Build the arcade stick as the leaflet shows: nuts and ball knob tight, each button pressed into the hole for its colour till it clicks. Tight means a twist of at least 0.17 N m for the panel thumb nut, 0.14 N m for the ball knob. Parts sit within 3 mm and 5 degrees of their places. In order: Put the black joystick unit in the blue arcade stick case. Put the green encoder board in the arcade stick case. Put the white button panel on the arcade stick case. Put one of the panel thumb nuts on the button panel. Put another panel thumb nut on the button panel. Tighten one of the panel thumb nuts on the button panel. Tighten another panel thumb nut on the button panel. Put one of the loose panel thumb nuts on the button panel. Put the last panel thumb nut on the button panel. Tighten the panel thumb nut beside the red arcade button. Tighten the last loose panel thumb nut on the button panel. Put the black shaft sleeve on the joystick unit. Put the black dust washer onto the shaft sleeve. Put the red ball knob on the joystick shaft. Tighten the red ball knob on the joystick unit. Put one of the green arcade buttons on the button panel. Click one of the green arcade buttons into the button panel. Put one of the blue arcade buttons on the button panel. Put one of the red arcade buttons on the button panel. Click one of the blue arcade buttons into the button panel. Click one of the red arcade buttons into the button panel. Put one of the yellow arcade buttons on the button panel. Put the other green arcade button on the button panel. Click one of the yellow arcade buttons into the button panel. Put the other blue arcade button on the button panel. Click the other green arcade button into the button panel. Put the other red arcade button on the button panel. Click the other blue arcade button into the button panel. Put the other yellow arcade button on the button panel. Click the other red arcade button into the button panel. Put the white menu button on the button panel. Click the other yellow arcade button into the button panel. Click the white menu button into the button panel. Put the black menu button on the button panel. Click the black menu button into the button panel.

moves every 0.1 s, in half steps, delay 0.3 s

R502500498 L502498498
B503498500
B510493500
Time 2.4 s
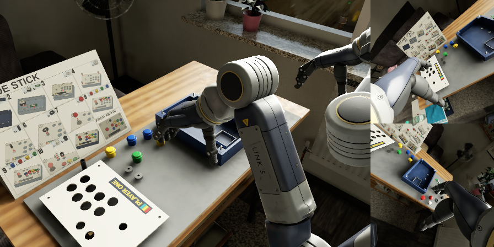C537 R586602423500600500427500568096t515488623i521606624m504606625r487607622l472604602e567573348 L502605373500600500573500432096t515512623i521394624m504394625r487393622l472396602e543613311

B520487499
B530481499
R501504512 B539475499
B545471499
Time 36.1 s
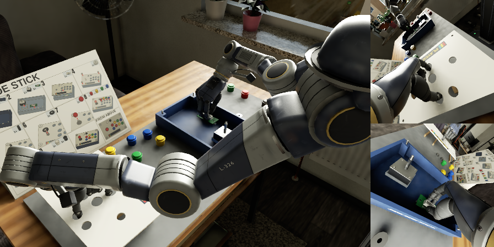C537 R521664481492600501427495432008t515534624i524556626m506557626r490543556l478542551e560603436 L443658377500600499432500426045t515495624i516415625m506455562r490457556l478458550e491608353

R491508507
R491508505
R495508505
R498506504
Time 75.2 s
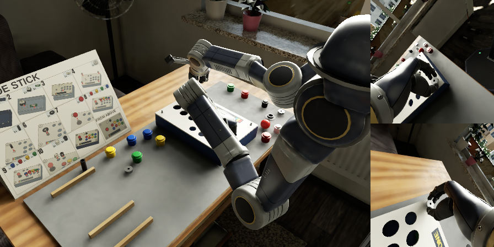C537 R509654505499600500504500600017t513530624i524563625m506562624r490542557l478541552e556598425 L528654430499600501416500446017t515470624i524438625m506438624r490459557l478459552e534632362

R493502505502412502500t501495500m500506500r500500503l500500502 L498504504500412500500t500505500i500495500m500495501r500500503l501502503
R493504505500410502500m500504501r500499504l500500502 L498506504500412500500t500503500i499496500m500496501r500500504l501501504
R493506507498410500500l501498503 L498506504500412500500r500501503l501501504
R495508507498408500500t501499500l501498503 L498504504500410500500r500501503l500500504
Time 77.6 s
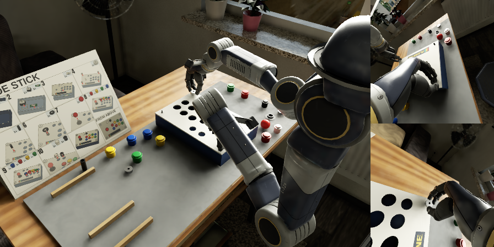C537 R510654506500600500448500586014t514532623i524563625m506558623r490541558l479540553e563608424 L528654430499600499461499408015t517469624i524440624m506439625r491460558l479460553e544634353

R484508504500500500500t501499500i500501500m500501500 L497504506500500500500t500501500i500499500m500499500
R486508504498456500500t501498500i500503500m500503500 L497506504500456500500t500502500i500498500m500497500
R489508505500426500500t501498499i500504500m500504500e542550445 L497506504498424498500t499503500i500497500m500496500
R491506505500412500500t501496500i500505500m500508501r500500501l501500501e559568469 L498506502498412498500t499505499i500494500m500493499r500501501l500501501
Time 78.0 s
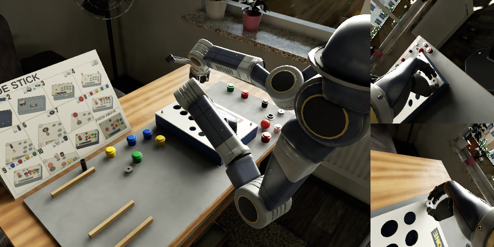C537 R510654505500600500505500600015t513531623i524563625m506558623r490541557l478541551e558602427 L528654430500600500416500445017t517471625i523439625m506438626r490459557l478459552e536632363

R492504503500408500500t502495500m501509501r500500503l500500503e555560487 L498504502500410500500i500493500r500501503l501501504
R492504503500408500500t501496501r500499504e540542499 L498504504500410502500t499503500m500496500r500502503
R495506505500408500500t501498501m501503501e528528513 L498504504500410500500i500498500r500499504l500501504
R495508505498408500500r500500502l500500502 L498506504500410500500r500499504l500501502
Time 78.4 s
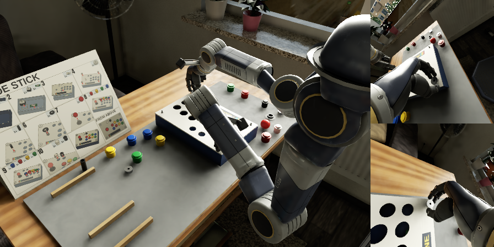C537 R509655506500600499459501591023t513527623i524567625m505563624r490540558l478540553e564608425 L528654430500600499452499412025t517474624i524435625m506433625r490460559l478460553e544634354

R493508505498408500500t500505501i499496501m500496501r500501505l501499504 L498506504500410500500t499494500i500504500m500505500r500499504l500500503
R491512505496408500500l501499504 L500506504500410500500i500509501
R488518499494406501500t500505500i500495500m500495500 L500506504498410500500i500503501m500505500
R487524490492404499500t500505500i500495500m500494500e499472559 L498504504498408500500t500496500i500505500m500505500
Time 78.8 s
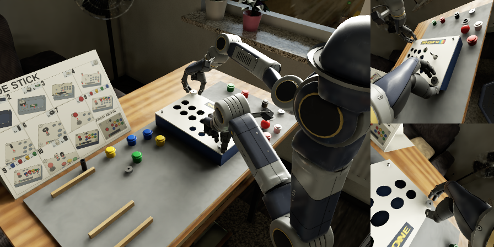C537 R509654506501600501414500551032t515523624i524569625m506570625r490540562l478540555e567611435 L528654430501600499510499401033t516477624i524430625m506429625r491460563l479461557e552634343

R486530482490414497500t501506498i500496499m500497499r500500499e498470547 L498504504500420502500t501500500m500501500
R484528482490450497500t502516495i499493498m499495497r500500497l500501498 L498506504500456502500t501491498i499507498m500503498r500500499l500500499
R484526486492494497500t502525491i498489496m499491495l501500497 L498508502498500500500t502480494i498510497m500508496r500500497l500500497
R487518493494546499500i498487495r500500497l501500497 L498506500496550498500t503471489i498513495m500512494l501500497
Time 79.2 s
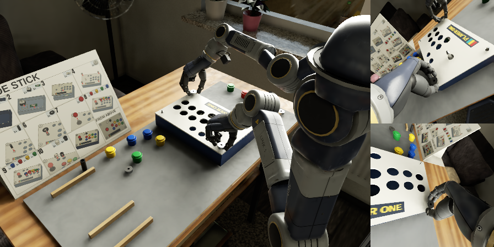C537 R509655505500600501401500484022t515528625i524565626m506565625r490540566l479539560e567604454 L528654430501600500571499430022t515472624i524435626m506435625r491460566l479461560e548634345

R490512499498584498500t501524491i498486495m500491496r500500497l501500497 L498506500498584500500m500511495r500500497
R492506503500594498500e510570362 L496506502500594500500t503474490i498514495m500512495r499500497l501499498
R495504505500594500500t502525491m500491497r499500497l500500498e513554374 L496506502500592500500t502476491i498513496l500500498
R495506505498594500500t504524491r499500497l500500498 L496506502500592500500t502477492m499511496r500500497l500500498
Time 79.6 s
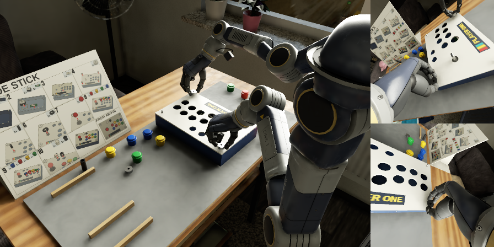C537 R509655506500600500404500472016t516531624i524563625m506561624r491540563l479539557e567603456 L528654430501600500579499438016t515469624i523440625m506438624r491460563l479461557e548634345

R495504505500596500500t504522492i497488496m500492497l500500498 L497506504500594500500t501479492i497511496m499509496l500500498
R495504505500596498500t504519494i497490497m500493498r500501497l500501498 L497506504500596500500t500484495i498509497m500507498r500499497l500499498
R495506505500596498500t504517495 L497506504500594500500t499486496i498507498m500505499l500499498
R493506507500594500500t504516495i498490497m500494498l500501499e496494432 L497506504500592500500t499488497l500499498
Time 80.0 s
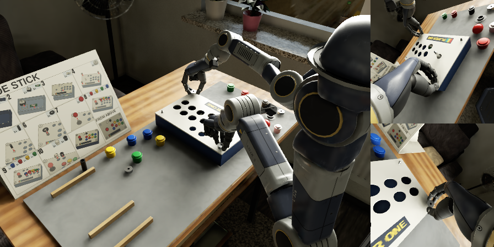C537 R509655505500600500405500532016t513531624i525562625m506562624r490540560l479539554e567611436 L528654430501600499529499404015t516469624i525440625m506438624r490460561l479460555e552633342

R493506505500592500500t503515495i499491497r500501499l500501499 L497506504500592500500t498489497i498506498m500504498r500499498
R491508505500594498500t503515495i499492497m500496498 L497506504500592500500t498490497i499505498l500499499
R490508503502572498500t502513496r500501499l500501499 L497506504498572498500t498491497m501503498r500499499l500499499
R490508503502536498500t503514496r500501499 L497506504498536498500m500503499r499498499
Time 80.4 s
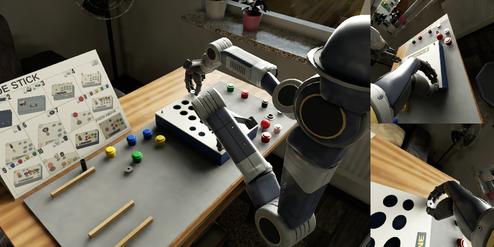C537 R509654505500600499449500586016t514531624i523563625m506562625r490541557l479540552e565610426 L528654430500600500460499408016t516470624i524439625m506438625r490459558l478459553e544634353

Rt504517495i498491497m500494498 Lt498488497i498507498m500505499
Rt504520494i498490497m500493498 Lt498483495i498510497m500507498
Rt504517495i498491497m500494498r499501500 Lt499482494m500508497
Rt503514496i499492498m500496499
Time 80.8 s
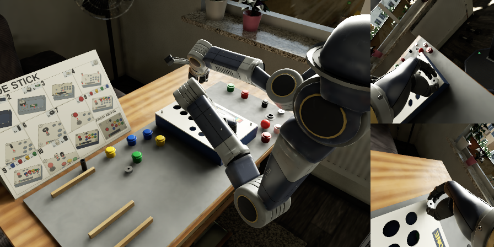C537 R509655505500600500503500600017t514531624i524562625m506562624r490542556l478542551e560604428 L528654430500600500417500445017t516470624i524439625m506438625r490458556l478458551e536632363

Rt502510497i499494498m500497499 Lt500488497i499507498m500506498
Rt501504499i500498499m500499499r501500500 Lt500496499i499502499m500502499
R491508505500496500500t500499500i500501500m500501500 L497506506500496500500t500501500i500499500m500499500
R493506505498464500500t500498500i500502500m500502500 L497506506500464500500t500502500i500498500m500498500
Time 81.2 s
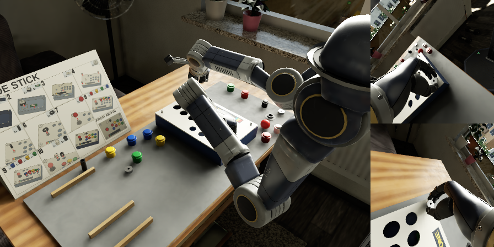C537 R509655505500600500505500600017t514531624i524563625m506562625r490543556l478542551e560604428 L528654430500600500416500446016t515469624i524440625m506438625r489457556l478458551e536632363

R495508505498428498500t500498500i500504500m500503500 L497506504500428500500t500503500i500497500m500496500
R497506504502414500500t500497500i500504500m500504500 L498504502500414500500t500504500i499497500m500495500
R497504504502414500500t500495500i500505500m500506500r500497503l500498504 L500504502500412500500t500506500i499493500m500495500r500502504l501502503
R497506506500412500500r499499503l500499503e531532488 L498504504500412500500t500503500m500496500r500501504l500501503
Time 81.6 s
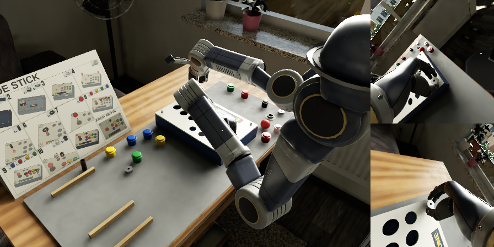C537 R509655505499600499493501600020t514529624i524564625m506564625r491543556l478542551e561605427 L528654430500600500423500436020t515471624i525437626m506437625r489457556l478458551e538632361

R495508507498410500500r499498506l501498506 L498504504500410500500r500502507l501502505
R493510507498408500500t501499500m500501501l501500503 L498506504500410500500i500499500r500500504l500501503
R493510505498408500500t501504500i500497500m500498501r500499506l501499505 L498506504500410500500t500496500i500504500m500503500r500501506l501501505
R492510503498408500500t501505500i500495500m500496500e505498542 L498504504498410500500t500495500i500505500m500504500
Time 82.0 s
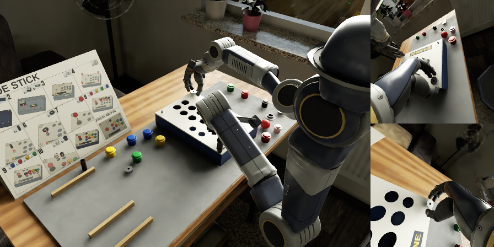C537 R509654505500600500434500575031t514524624i524569625m506570625r490541558l478540553e566611428 L528654430500600500479500402031t515477624i524431626m506431625r490458559l478459553e549634348

R490516499496406500500t500505500m500495500e500486550 L500504504498408500500t500495500i500506500m500504500
R485520494494404499500t500504500i500495500m500495500e501476558 L498506504500408502500t500496500i500506500m500504500
R484528484490406497500t500501500i500496500m500495500e503470558 L498506504500414502500t500496500m500504500
R486530482490438497500t500502499i500499499m500499499 L498506504500444500500t501500500i500501500m500502500
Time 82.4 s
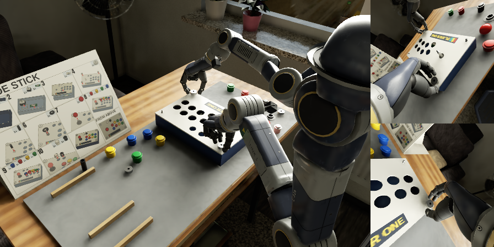C537 R509654506500600501401500515027t515526624i524567625m506569625r490540565l479539559e566609442 L528654430501600499546499411026t515474624i524433626m506432625r490460565l479461559e552633341

R484528484490480497500t501512497i499496499m500496498r500500499l500500498 L498506504498484500500t502489497i499505498m500503498r500500499l500500499
R487522490494532497500t502523492i498491496m499491495r500500497 L498506500496536500500t502478492i499509496m500507496r500500497l500500497
R489514495496574498500t503528489i497486495m499487494l501500497 L498506500498578500500t503473490i498512496m500510496l501500497
R492508501500592500500i497485495m500490496r500500497e507574360 L496504500498594500500t502473490i498512496m499510496r500500497
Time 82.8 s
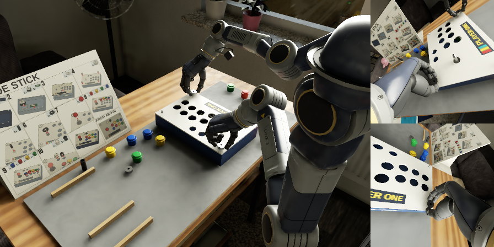C537 R509655506500600501409500458020t515529624i524563625m506564625r490540566l479539560e567599461 L528654431500600501587500452021t515473625i524438626m506437625r490460566l479461559e546634348

R492506503500594498500t503527489i498485495m500489496r500500497l501501497e512558368 L496504502500594500500t502474490m499511496r500500497l501499498
R494506503498594498500i498485495e516546381 L494506503500592500500t501476490i498513495l501500498
R495506505500596500500t504526490i498487496r500500497l500500498 L494506503500594500500t500478492i498512496m500509496r500500497l500500498
R495506505500596500500t505523491i497488496m500490496r500501497l500500498 L495506505500596500500t500480493i498510496m500508497l500500498
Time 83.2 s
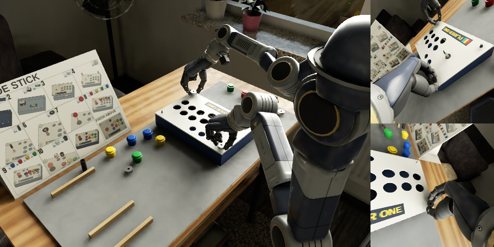C537 R509655506499600500400499502015t515532623i524563625m506562624r490540563l479539557e566608446 L528654430501600499557499418015t516469624i523439625m506437624r490460563l479461556e551633342

R495506505500594498500t506520493i497490497m500492497l500500498 L495504505500594500500t499482493m500507497r500499497l500500498
R493506507500594498500t506518494i497490497m500493497r500501498l500501498 L495504505500594500500t499483494i499508497m500506497r500499497l500499498
R493506505500594498500t505516495i498491497r500501498 L495506505502594500500t498484495m500505498
R491508505500594498500t504515495m500495498l500501499e481474458 L495504505500592498500r500499498l500499499
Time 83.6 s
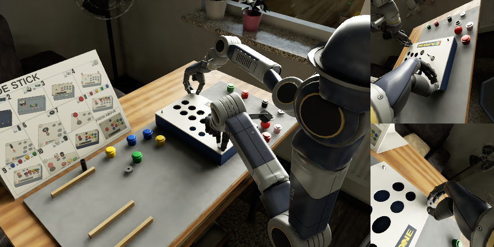C537 R509655505499600500425500566015t513532623i525562625m506562624r490540559l479540554e567612430 L528654430500600499490499400015t517469624i523439625m506438624r490460560l479460554e550634346

R489508505502582498500t502510497i499494498m500497499e478472468 L495504507500580498500t499488496i499506498m500504498r500499499
R488508503502548498500t500503500i500499500m500499500r500500501 L495504507500548498500t500497499i500501499m500501499r500500501
R491506505500506498500t501499500i500502500m500501500l500499501 L497504506500508500500t501501500i500499500m500499500l500501501
R493506505500460500500t501498500i500503500m500502500 L497504506500460500500t500502500i500498500m500498500
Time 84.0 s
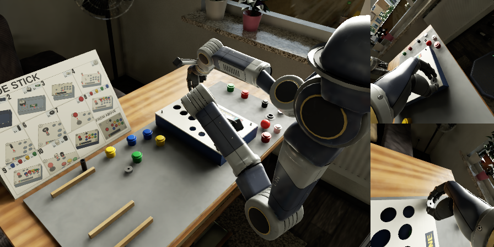C537 R509655505499600499476501597016t515532624i524563625m506562624r490541557l479541552e561606426 L528654430499600500435499424016t516469624i524439625m506438624r490459557l478459552e539633359

R495508505500428500500t501498500i500504500m500504500 L498504504500428500500t499503500i499497500m500497500
R497506504500416500500t501495500i500506500m500505500r500499501e550554460 L498504504500416500500t499505500i499494500m500495500r500500501
R499504506500414500500t501494500m500505500r500500502l501499504 L498504504500414500500t499505500i500494500m500496501r500502503l501501504
R495506507500412500500t501496500m501504500r500500502 L498504504500412500500t499503500m500497501r500502503l501500503
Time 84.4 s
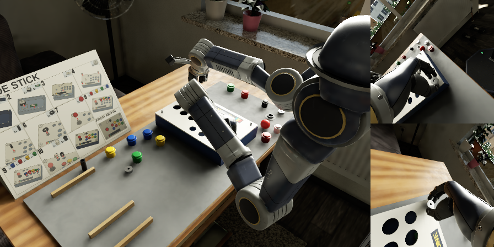C537 R509655505500600499491501600020t514529624i524564625m505564625r490541558l478540552e560604426 L528654430499600499425499434020t517471624i524437625m506436624r490459558l478460552e538633360

R493508505500408500500r500499505l500500502 L498506504500410500500m500498501r500500505l500500502
R495508505500408500500r500499504l500500502 L498506504500410500500l500500502
R493508505498408500500t500505500i500497500m500497500r500500505l500500504 L498504504500410500500t499496500i500503500m500503500r500499504l500501504
R490512503496408500500i500496500m500491500 L498504504500408500500i500509500m500505500r500500503
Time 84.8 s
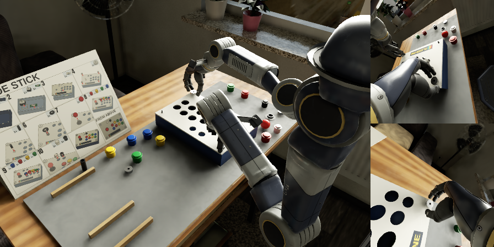C537 R509654506500600500433500574031t515523624i524570625m506569625r490541560l479539555e566611428 L528654430500600499481499402030t516476624i524431625m506431625r490461561l479461555e549634348

R490518497494406499500m500496500e500484550 L500506504500408500500t499496500i500503500
R487522492494404499500t500504500i500496500m500496500e497474555 L500506504500410502500t500497500i500504500m500504500
R484528482490408499500i500496500m500501500 L498506502498416502500t500497500i500503500m500504500
R485530480490442497500t500499500i500496500 L498506502498448500500t500499500
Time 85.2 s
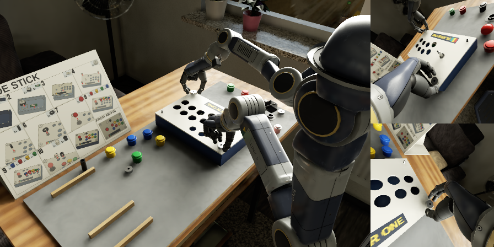C537 R509654506500600501402500522028t515525624i524568625m506568625r491540565l479539558e567609443 L528654430501600499540499408028t515475624i524432625m506432625r490460565l478461558e552633341

R486528484492484497500t500510497i499497499m500496499r500500499l500500499 L498506504498490500500t501490497i499503499m500504498r500500499l501499499
R487522492494536497500t501521493i498492497m499491496r500500497l501500497 L498508502498540500500t503478493i498507497m500508496r500500497l501499498
R490514499496578497500t502521493m499491496 L498506500498580498500t504471489i498510496m500511494l501500497
R494506501498592498500t502522493i498490497m499491497r499500497l501501497e508572362 L498504502498594500500r500500497l501500497
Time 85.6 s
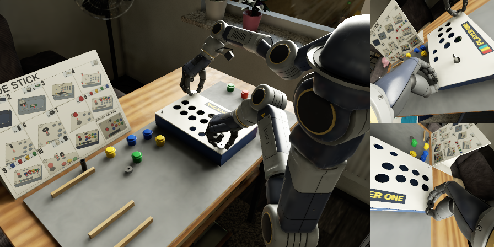C537 R509655506500600501409500458021t516528625i524563625m506565625r491541566l479539560e567599461 L528654430500600501588500452020t514472624i524438625m506437625r490460566l478461559e546634348

R494506503500594500500t503524491i498488496m500490496r499500497l501500498 L498506504500592502500t502473489i498513495m499513494r500500497e530492450
R494506503500594500500t504526489i498486495m500489495l500500498 L497506504500592500500m499514494r500500497l500500498
R495506505500594498500t505527489m500489495r500500497l500500498 L497506504500594500500t501474490i498512496m500513495r500500497l500500498
R493506505498594498500t505525490l500500498e511516404 L497506504500594500500
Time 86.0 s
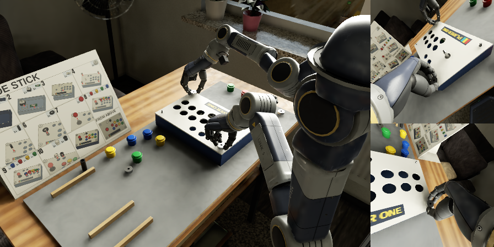C537 R509654506500600500400500504016t514531624i523563625m505562624r490540563l479539557e567608446 L528654430501600499555499417016t517469623i523438624m506438624r490460563l479461556e551633342

R493506505500594500500t505524491r500501497l500501498e502504415 L498506504500594500500t499476490i499511496m500511495r500499497l500499498
R493506505500594500500t504522492i498488496m500491496l500501498 L498506504500592500500t499479493i499510497m500510496l500499498
R491506505500592498500t504520493i498489497m500492497r500501498l500501498 L498506504500592498500t498481493i499509497m500509496
R489506505500592498500t503519493i498490497r500501498e482476464 L499506506498592498500t498482494i498508498r499499498l500499499
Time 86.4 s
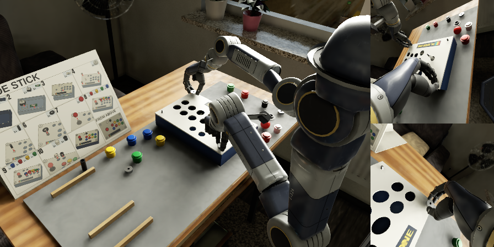C537 R509655506500600499426500567015t514532624i524563625m506562624r490540559l479540554e567612430 L528654430500600499488499401015t517469624i523438625m506439625r490460560l479461554e550634347

R488508503500578498500t502512496i499494498m500495498r500501499e481476474 L498506504498578498500t499489497i499505499m500505498r500499499
R488508503502544498500t501502500i500499500m500499500r500500501l500500501 L498506504498544500500t500498500i500501500m500501500r500500501l500500501
R489506505500502498500t501499500i500501500m500501500 L498506504498500500500t501501500i500499500m500499500l500501501
R493506505498456500500t501498500i500503500m500502500 L498506504498454500500t500502500i500497500m500497500
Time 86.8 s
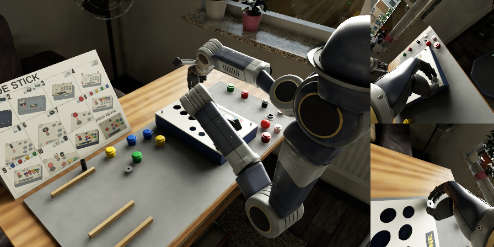C537 R509655505499600499486501599016t514531624i523563625m506561624r490541557l478541552e561606426 L528654430499600500427500431016t516469624i524439625m506438625r490459557l479459552e540633360

R495508505500426500500t501498500i500504500m500504500 L498506504500424498500t500502500i500496500m500496500
R497504506502416500500t500495500i500506500m500506500r500499501l500499501e548554460 L498506502500416498500t500505500i500494500m500494500r500500501l501500501
R497504506502414500500t500495500m500506500r500499504l501498503 L498504502500414500500t499505500m500495500r500502503l500500503
R495506505500410500500i500502500r500499504l501499502 L498504504500410500500m500496500r500502503
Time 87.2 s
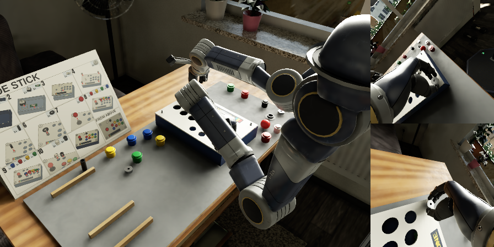C537 R509655505499600499490501599020t514529624i523564625m506563625r490541558l478541552e561605426 L528654430499600500426499433020t517472624i524436625m506437625r490459558l478460553e540633361

R493508505500408500500l501500502 L498504504500410500500t499501500r500502503l500500503
R493508505498408500500r500500502l500500502 L498506504498410500500t499500500r500500502l500500503
R493510505498408498500t501505500i500496500m500496500r500500505l500500505 L498506504498410500500t499494500i499505500m500505500r500499505l501501504
R490512503498408498500t501504500m500491500r500500504 L498506504500410502500t499495500m500505500
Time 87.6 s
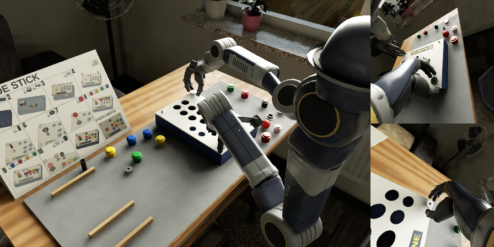C537 R509654506500600500431500573031t514524624i523570625m506570625r490540561l478539555e566611428 L528654430500600500483500402032t516477624i524431625m506431625r491461561l478460555e549634348

R488518497494406499500t501504500i500496500m500496500e500482552 L498504504500408502500t500495500i500505500m500505500
R487522490492404499500t500503500i500496500m500496500e497472559 L498504502500408500500t500496500i500505500m500505500
R486528482490410499500t500498500i500496500 L496506502500418500500t500496500
R486530482490446497500t500502500i500499500m500499500 L498506504498452502500t501494498i499502499m500502499r499499499
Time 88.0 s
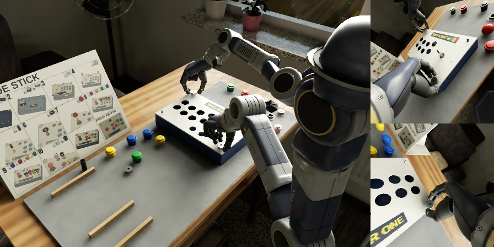C537 R509655506501600501401500512025t515527624i523567625m506566625r490540566l478539559e567609443 L528654430501600499549499413025t515473624i524434625m506433625r491461566l479461559e551634341

R486528486492490497500t501514496i499495498m500495498r500500498l500500498 L498506504498494500500t503482494i499506497m500506496r500500497l500500498
R487522492494542497500t502525491i498490496m500489495r500500497l501500497 L498506502498544498500t505472490i498511496m499510495r500500497
R490514499496580498500t502523492i498489496r500500497 L498506502498582500500t505471489i499511496m499511495r500500497l501500497
R494506503500594498500t503524491i498488496m500490496r500500497l501501497e508572362 L498504502498596500500i498512496r500500497
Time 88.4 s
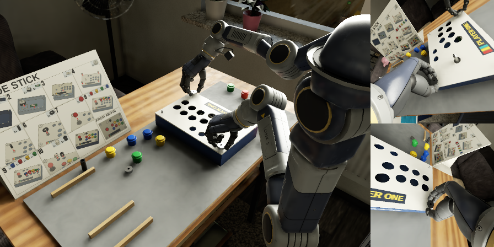C537 R509654506500600501409500458022t515527624i524563625m506564625r490540566l478539560e567599461 L528654430500600501588500452020t513472625i523438625m506438625r490460566l479461560e547634348

R494506503500594498500t503525490i498488496m499489495r500500497 L498504504500594500500t504472489i498515495m500511496r500500497l501500497
R495506505498592500500r500500497l500500498 L498506504500592500500t503473489r500500497
R495506505498594500500r500500497l500500498e518530395 L498506504500594502500t502474490i498514495m500510496r500500497l500500498
R495506507500596498500t505523491l500500498 L498506504500594500500t502477492i498512496m500508497r500499497l500500498
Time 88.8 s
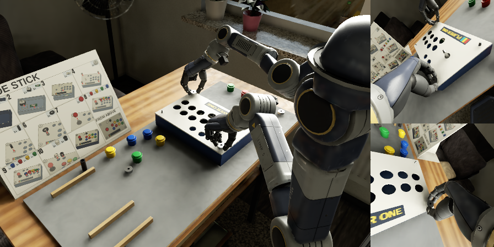C537 R509655506500600500400500506016t514532623i523563625m506562624r490540563l479540557e567609445 L528654430501600499554499416016t515469624i524438625m506439624r490460562l479461557e551633341

R495506507500594498500r500501497l500501498 L498506504500592500500t502480493i498510496m500507497l500500498
R493506507500594500500t504522492l500501498 L498506504500592500500t501483494i499509497m500506497l500499498
R493506505500594498500t503521492i498489496m501491496l500501498 L498506504500592500500t501484495m500505498r499499499
R491506505500592498500r499501499 L498506504500592500500i499509498r499499499
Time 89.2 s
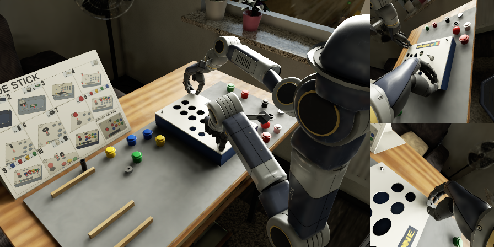C537 R509655505500600499427500569015t514532623i523563625m505562624r490540559l479540554e567612430 L528654430500600499487499401016t515469624i523438625m506439624r491460559l479461554e550634347

R489508505502574498500t503520492 L498504504500574500500t501482494i499509497l500499499
R491508505502538498500i499490497r499502499 L498504504498536500500m499506497r500499499
Rt505521492
Rt505522492 L498504504500500500500t501481494i498510497r500498499l500499499
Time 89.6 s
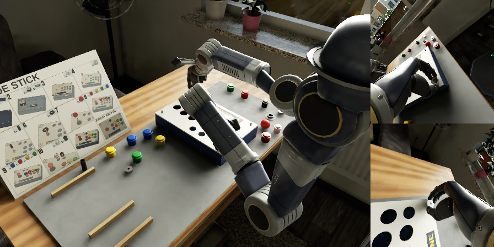C537 R509655505499600499488501599015t514532623i523563625m506562624r490541557l478541551e562606427 L528654430500600500426500433017t515470624i524438625m506439624r490459557l479460552e540633361

Lt502479493m500507497
Lt502478492i498511496
R491508505500502500500t502513496i499494498m500495498 Lt501488496i499506498m500504498
R488508503t500501500i500499500m500499500 L498504504500502500500t500499500i500501500m500501500r500501500
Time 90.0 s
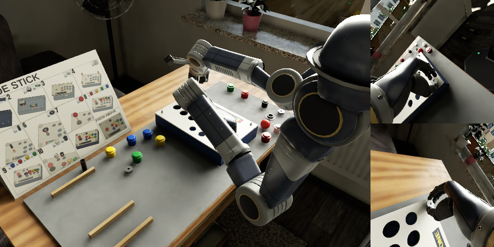C537 R509655505500600500504500600015t514532623i524562625m506562624r490543556l478542551e560604429 L528654430500600500416500446016t515470624i524438625m505439624r490458556l478459551e537632364

R491506505500486500500t500499500i500501500m500501500e516520448 L498506504500486500500t500501500i500499500m500499500
R493506505498450498500t500498500i500503500m500502500 L497506504498448500500t500502500i500497500m500497500
R495506505500420498500t501497500i500504500m500504500 L496506502498420500500t500503500i500496500m500496500
R495506505502412500500t501496500i500505500m500506500r500499502l500499501 L498504502500412500500t501504500i500494500m500494500r500501502l500501502
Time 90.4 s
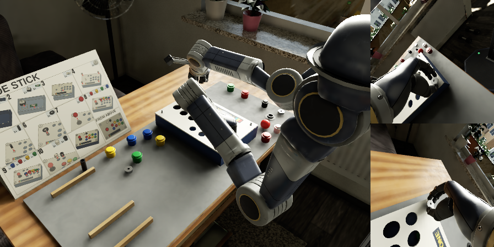C537 R509655505500600500504500600018t514530623i524563625m506562624r490543556l478542551e560604429 L528654430500600500417500445018t514471624i524438625m506438624r490457556l478458550e537632364

R497506504500412502500t501495500m500506500r500500504 L498504504500412500500r500501506l501502503
R497508506500412500500t500496501i499503501m500504501r500499503l501498505 L498504504500410500500i500497500m500496501r500501505l501502506
R495508507500410500500t500498501r500498506l501499503 L497504504500410502500l500501503
R493508505498408500500e516514528 L497504504500410502500i500499500r500500502
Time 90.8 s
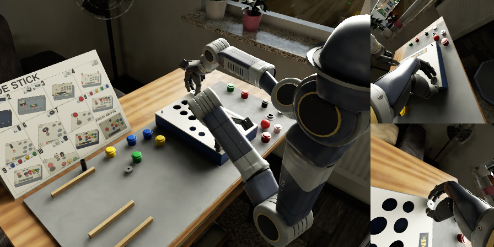C537 R509655505500600500449500586027t515526623i524568625m506568624r490542557l478541552e564609426 L528655430500600499461499408028t515475624i524432625m506433624r490458557l478459551e545634354

R493508505498408500500t500506500i500494500m500495500r500499505l500500505e507502537 L498506504500408500500t500495500i500504500m501505500r500501505l500501504
R490512503496406500500r500500503e504494548 L498506504500408500500
R488518497494406499500t500505500i500493500m500495500e503484556 L498504504500410502500m500505500
R485524490492404499500t500504500m500495500e501474560 L498504504500410502500t500496500i500504500m500505500
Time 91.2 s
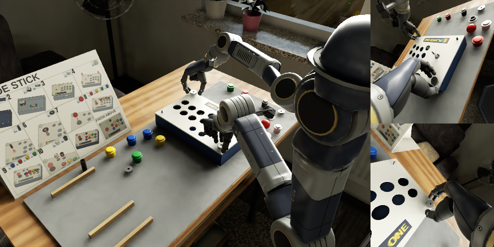C537 R509654506500600501406500534032t515523624i523570626m506570625r490540563l479540555e567611435 L528654430500600499529499404031t515476624i524430625m506430625r490459562l478460555e552633342

R484530482490416499500t500501500m500499500 L498506504500422500500t500501500i500504500
R486530482490454497500t501510497i499495498m500497498r500500499l501500498 L497506504498458500500t500498500i499500500m500501500
R484524486492500497500t501518494i499492497m500494497r500500497 L498506502498506500500t502486496i499504498m499506497r500500498l501499499
R487516493496550497500t501520493i498489496m500492496l501500497 L500506500498554500500t503474491i499509497m499511495r500500497l501499497
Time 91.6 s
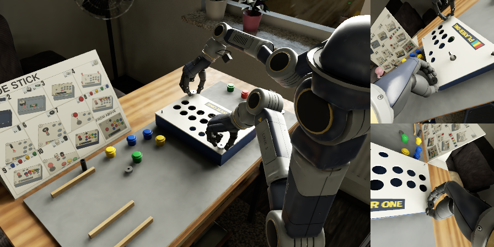C537 R508655505500600501404500473021t515528625i524562626m506564625r490540566l478539560e566603455 L528654430500600500578500437021t515472624i524435625m506436625r490460566l478461559e548634345

R490510499498586498500t501522492i498488495m500492496r500500497 L498506500498586500500t504470488i499512496m499513494r500500497
R493504505500596500500i498488495m499491496r500500497l501500498e510568362 L496504502500594500500t502473489m500514493r500500497l501500497
R495504507500594500500t503524491i498487495m499490496r500500497l501500498e513550374 L497504504500592500500t500474489i498512496m500515493r500500497
R495504507500594500500t504525491m499489496r500500497l500500498 L497504504500592500500t498475490r500500497l500500498
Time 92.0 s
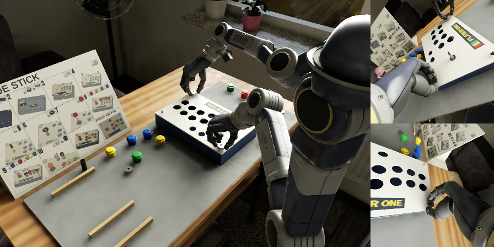C537 R509655506500600500402500482017t516531624i524562625m506563624r490540563l479540557e566603455 L528655430501600500572499431015t517468624i523439624m506438625r490460564l479460557e548634345

R495504507500596500500t504524491i498488496r500501497l500500498 L497504504500594500500t498476491i498511497m499514495r500500497l500500498
R497504506500596500500 L497504504500594500500t497478492i498509497m500512495l500500498
R495504507500596498500t504522492i498489496m500490496r500501498l500501498 L497504504500594500500t496480493i499508498m500511496r500499497l500499498
R495504507500594498500t504519493i498489496m500490496r500501498l500501498 L497504504500592500500t496483494i499506498m500509496l500499498
